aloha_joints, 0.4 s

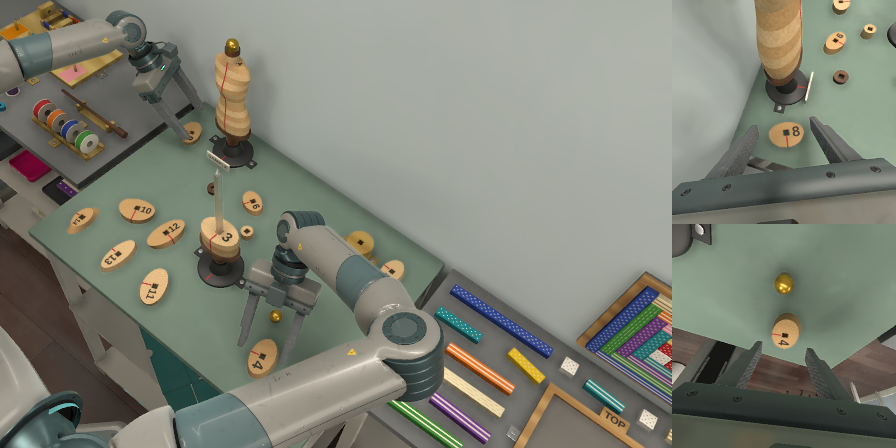R joints 97 32 -116 104 -64 87 49, 460 -197 55, -50 -14 -86, 27 -96 0, 75. L joints 75 42 -75 60 -77 69 -55, 787 319 56, 20 -47 -86, -92 -40 0, 90. Torso joints 659. Base. Camera 51 -503 1199, 52 27 -81, 60 -79 13
[1.314, 0.741, -1.314, 1.053, -1.340, 1.210, -0.958, 0.70, 1.698, 0.562, -2.021, 1.813, -1.122, 1.517, 0.849, 0.59, 0.659, 0.000, 0.000, 0.000]

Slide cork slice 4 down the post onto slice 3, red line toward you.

[1.314, 0.741, -1.314, 1.052, -1.340, 1.210, -0.958, 0.70, 1.683, 0.558, -2.025, 1.806, -1.135, 1.507, 0.846, 0.59, 0.659, 0.000, 0.000, 0.000]
